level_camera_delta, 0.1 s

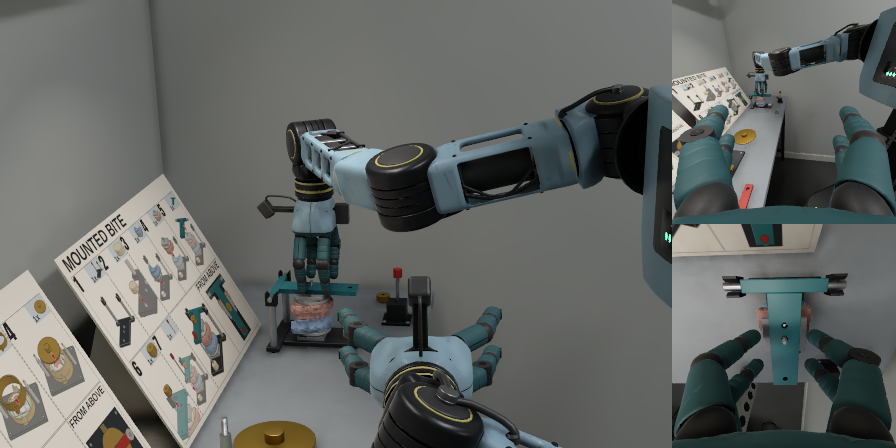R -47 569 1521, 0 100 -1, 18 1 98, 48, tips 19 -32 131, 19 32 131, -19 32 131, -19 -32 131. L 64 380 855, 6 7 100, 100 0 -6, 112, tips 19 66 131, 19 -66 131, -19 -66 131, -19 66 131. Base. Camera 679, -1 30 95, 100 3 0

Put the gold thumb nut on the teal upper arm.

R510481514500500500499t500500500i500500500m500500500r500501500 L500500500500500500500
